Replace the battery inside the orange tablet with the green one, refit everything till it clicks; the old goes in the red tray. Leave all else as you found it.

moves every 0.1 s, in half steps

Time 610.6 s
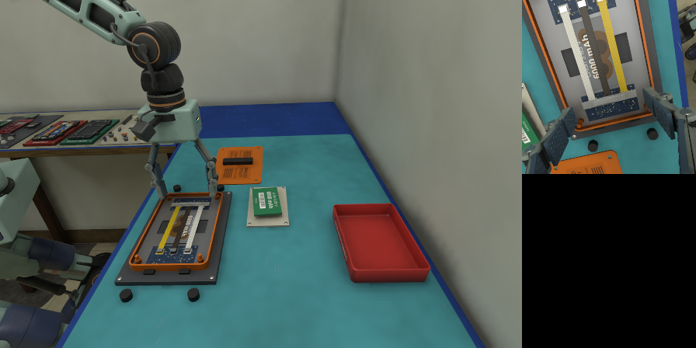C530 R457584380500600500400500502094e380471388

R500516500
R500532500
R500532500
R500518500
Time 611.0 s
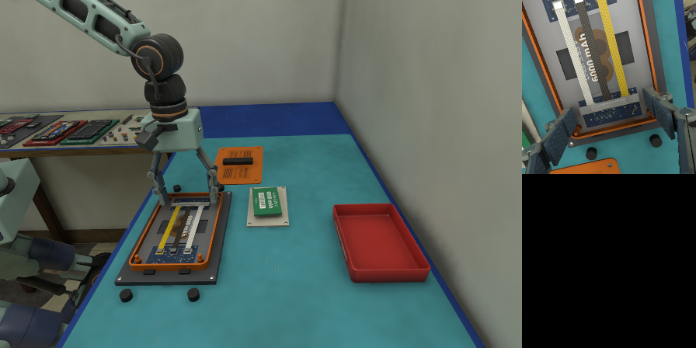C530 R457589379500600500400500502094e383472388

R500510500
hold
R500502500
R500500500500502500476
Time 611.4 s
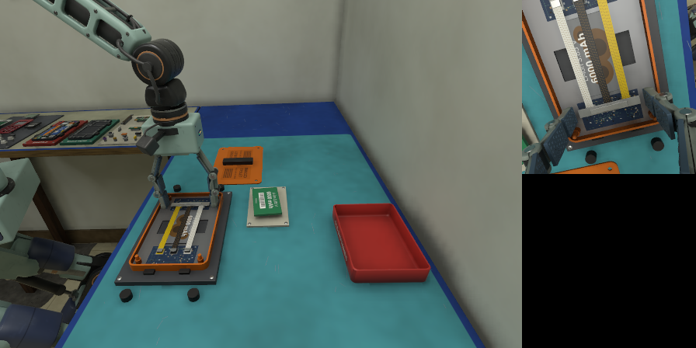C530 R457590379500600500400500502094e383473388

hold
hold
hold
hold
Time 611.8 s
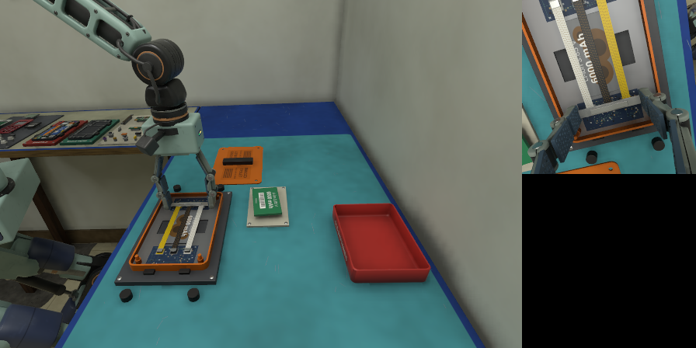C530 R457590379500600500400500503083e383473388

hold
hold
R499492502
R499484502
R500466500
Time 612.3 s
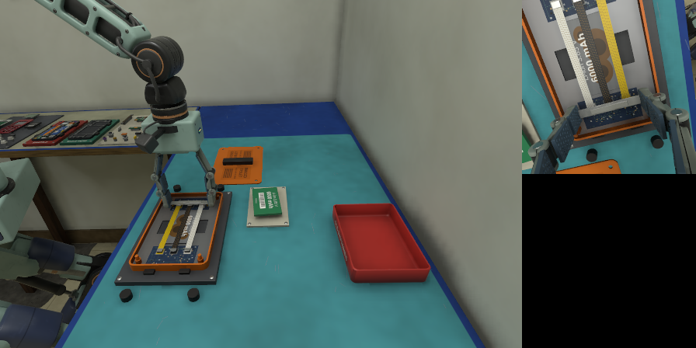C530 R457589380500600500400500503082e383472388

R501462498
R500474500
R500492500
hold
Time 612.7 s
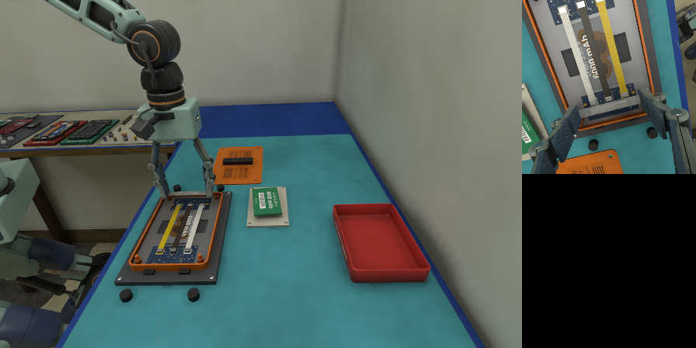C530 R457583380500600500400500503082e380471388

hold
R490500524
R481502553
R472502577
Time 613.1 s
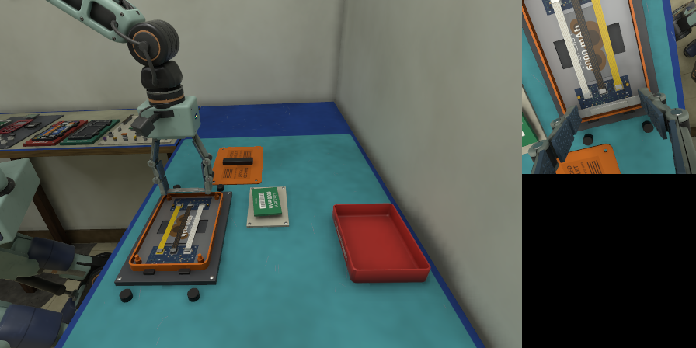C530 R455583385500600500400500503082e378470389

R466502588
R465506594
R467514586
R477534560
